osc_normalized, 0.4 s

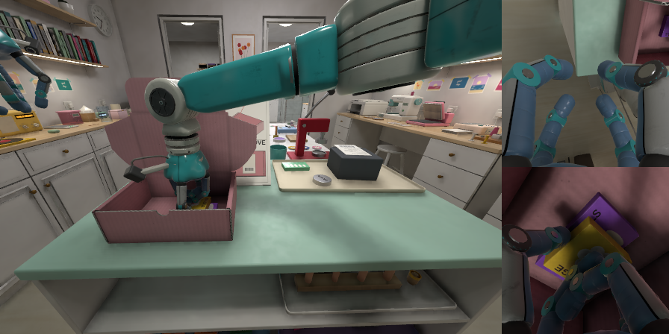R 492 29 32, 0 0 -100, 97 -25 0, 50, tips 0 -26 122, -17 0 79, 0 38 126, 10 0 104. L 570 300 240, -4 -20 -98, 54 -83 14, 33, tips 0 23 123, 23 0 123, 0 -23 123, -23 0 123. Base. Head -14 24. Camera 167 -22 260, 89 -22 -41, -24 -97 0

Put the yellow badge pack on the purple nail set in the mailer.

[0.000, 0.000, 0.000, 0.000, 0.000, 0.000, -0.17, 0.000, -0.088, 0.013, 0.000, 0.000, 0.000, 0.000, 0.042, -0.010, 0.000, 0.000, 0.000, 0.000, 0.000, 0.000, 0.000, 0.000, 0.000, 0.47, 0.000, 0.000, 0.000, 0.000, 0.000, 0.000, 0.000, 0.000, 0.000, 0.000, 0.000, 0.000, 0.000, 0.000, 0.000, 0.000, 0.000]
